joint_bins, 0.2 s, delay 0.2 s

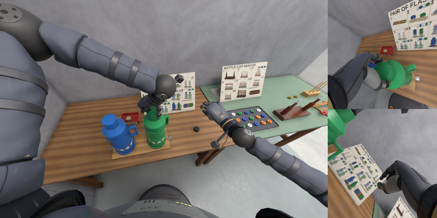R joints 14 61 -39 126 -22 -22 58, 526 -177 1036, 74 19 -65, 47 54 70, 1, tips 15 35 124, 16 59 125, 6 44 74, -10 40 66, -21 39 60. L joints 118 17 -117 115 89 -88 145, 451 80 1076, -6 -8 -99, -61 -78 11, 55, tips 16 -12 124, 24 -82 125, 6 -82 125, -10 -43 56, -22 -42 51. Torso joints 773. Base. Camera 128 6 1481, 65 5 -76, 7 -100 0

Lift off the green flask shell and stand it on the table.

128 128 128 128 128 128 128 3 128 128 128 128 128 128 128 128 128 128 128 128 128 128 128 127 125 130 121 140 121 145 107 128 128 128 128 128 128 128 128 128 128 128 128 128 128 128 128 128 128 128
